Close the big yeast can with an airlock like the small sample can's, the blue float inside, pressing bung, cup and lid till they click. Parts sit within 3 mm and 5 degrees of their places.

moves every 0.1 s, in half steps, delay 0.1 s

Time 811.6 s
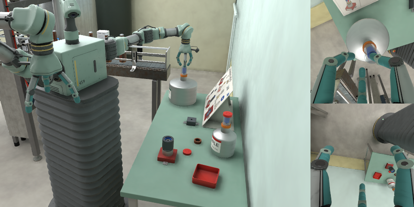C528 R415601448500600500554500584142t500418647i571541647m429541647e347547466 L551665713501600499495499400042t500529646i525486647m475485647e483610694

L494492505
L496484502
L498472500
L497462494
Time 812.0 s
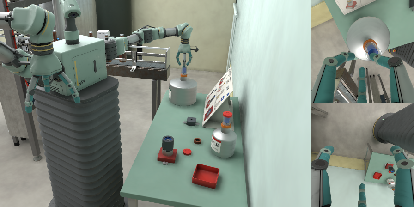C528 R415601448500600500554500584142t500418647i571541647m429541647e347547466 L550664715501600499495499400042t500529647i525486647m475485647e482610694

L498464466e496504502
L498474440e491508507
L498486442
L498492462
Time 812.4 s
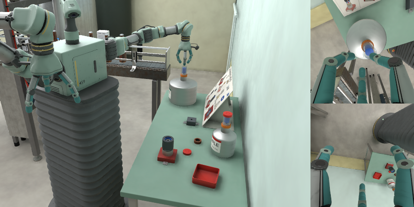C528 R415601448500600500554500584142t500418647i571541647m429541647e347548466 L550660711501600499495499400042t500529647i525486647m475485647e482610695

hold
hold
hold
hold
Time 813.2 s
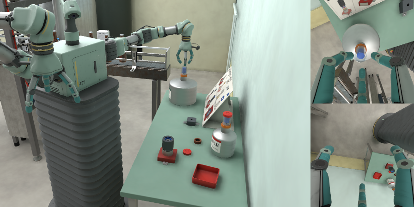C528 R415601448500600500554500584142t500418647i571541647m429541647e347548466 L550657702501600499495499400057t500537647i532482647m469482647e480610696

L492534368m498499500
L489548362
L491552360
L489554360
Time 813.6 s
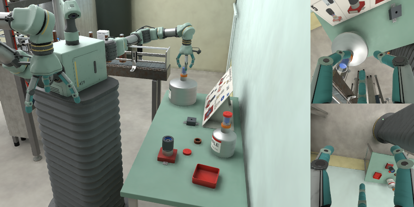C528 R415601448500600500554500584142t500418647i571541647m429541647e347548466 L549661684501600500495500400063t500540647i534480647m466480647e480611696

L489552360
L489552360
L489552360
L491552360e560496457
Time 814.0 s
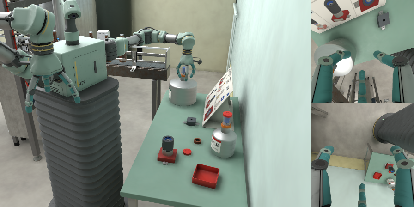C528 R415601448500600500554500584142t500418647i571541647m429541647e347548466 L548671659501600500495500400063t500540647i534480647m466480647e486612692

Re502494496 L491552362e565492449
L491552360
L491552362500500500500
L491552362
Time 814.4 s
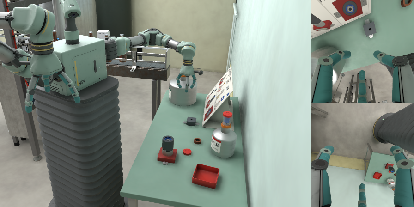C528 R415601448500600500554500584142t500418647i571541647m429541647e347547466 L547680637501600500495500400063t500540647i534480647m466480647e497611683

L491552362
L491552362
L489552362e572512404
L491552362e569516394
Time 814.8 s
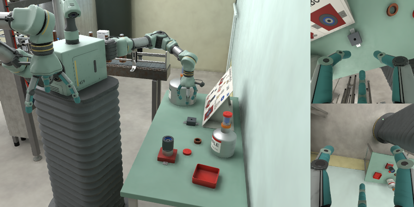C528 R415601448500600500554500584142t500418647i571541647m429541647e347547466 L546688615500600500495500400063t500540647i534480647m466480647e509613669

L491552362e563524391
L491552362e558532383
L491552360
L491554360
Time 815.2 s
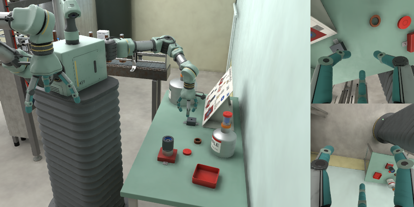C528 R415601448500600500554500584142t500418647i571541647m429541647e346547466 L545697593500600500495500400063t500540647i534480647m466480647e518617651

L491554362
L491554362
L492554364
L492554366
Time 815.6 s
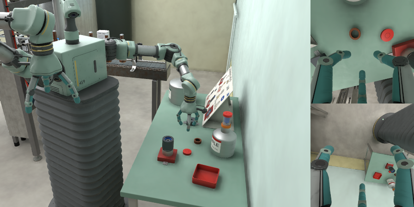C528 R415601448500600500554500584142t500418647i571541647m429541647e346547466 L544705573500600500495500400063t500540647i534480647m466480647e522622636

L492560384
L492566408
L496562442
L497552468
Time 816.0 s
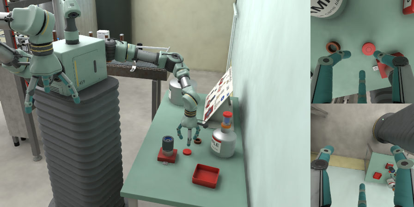C528 R415601448500600500554500584142t500418647i571541647m429541647e346547466 L543715554500600500495500400063t500540647i534480647m466480647e523629616

L499532488
hold
hold
hold
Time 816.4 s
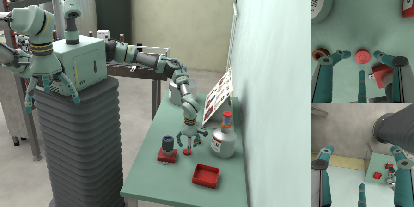C528 R415601448500600500554500584142t500418647i571541647m429541647e346547466 L543722549500600500495500400063t500540647i534480647m466480647e522634611

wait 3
L498498504
L499498506
hold
hold
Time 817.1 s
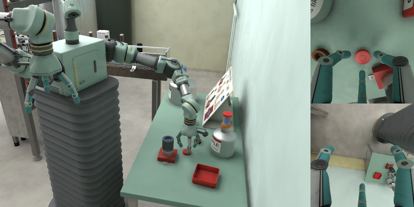C528 R415601448500600500554500584142t500418647i571541647m429541647e346547466 L543722550501600500495500400063t500540647i534480647m466480647e522634611

hold
hold
L498510500
L498522500
L496528500
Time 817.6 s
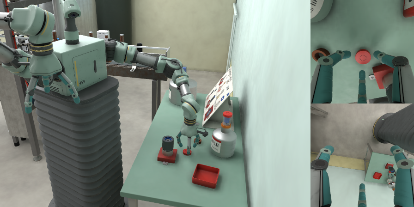C528 R415601448500600500554500584142t500418647i571541647m429541647e346547466 L543723550501600500495500400063t500540647i534480647m466480647e522635611

L496526500
hold
hold
L498500502
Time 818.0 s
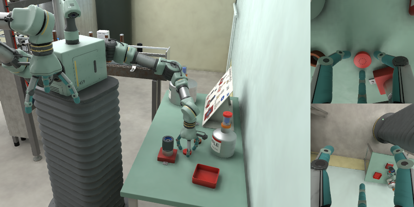C528 R415601448500600500554500584142t500418647i571541647m429541647e346547466 L542727549500600500495500400063t500540647i534480647m466480647e521637610

hold
hold
L498500502t500494500i496503500m504503500
L498504502
Lt500494500i496503500m504503500
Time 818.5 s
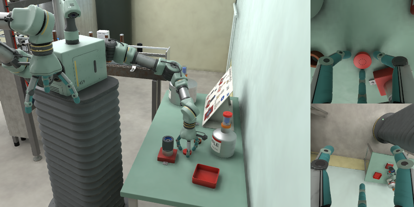C528 R415601448500600500554500584142t500418647i571541647m429541647e346547466 L542728549501600500495500400056t500535647i532482647m468482647e521638610

Lt500494500i495502500m505502500
Lt500494500i495502500
Lt500494500i495502500m504502500
Lt500494500i496503500m504503500
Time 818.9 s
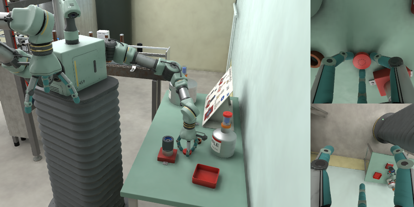C528 R414601448500600500554500584142t500418647i571541647m429541647e346547466 L542728549500600500495500400046t500529647i527484647m472484647e521638610

Lt500494500i496503500m504503500
Lt500498499i499501500m501501500
L498502504t500495498i494504498m505503498
Lt500492496i490506496m510506496
Lt500490496i488507495m512506496
Lm511506496
L496498502
L497482506
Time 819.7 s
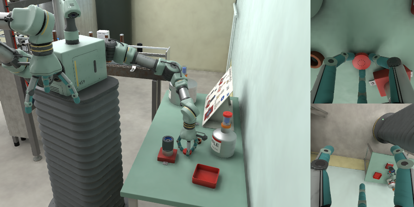C528 R415601448500600500554500584142t500418647i571541647m429541647e346547466 L542728549501600500495500400041t500526646i525485646m474485646e521638610

L498464514
L502440534
L502428558
L503426588
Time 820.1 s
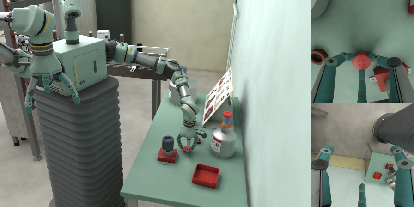C528 R415601447500600500554500584142t500418647i571541647m429541647e346547466 L542724551501600500495500400041t500526646i525485646m474485646e522635612

L504430612
L504436628
L504440634
L504440634
